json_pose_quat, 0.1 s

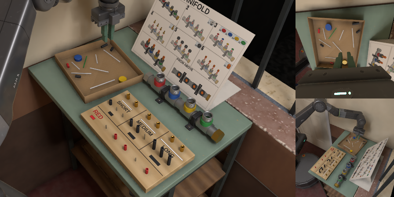R 767 117 133, -3 3 -100, 94 -34 -4, 15. Base. Camera -67 -443 855, 63 29 -72, 47 -88 7
{"arm": {"position": [0.767, 0.117, 0.133], "rotation": [0.020, -0.820, -0.572, 0.006], "gripper": 0.015}, "base": [0.000, 0.000, 0.000]}

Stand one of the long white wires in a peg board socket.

{"arm": {"position": [0.792, 0.127, 0.111], "rotation": [0.062, -0.812, -0.577, -0.064]}}
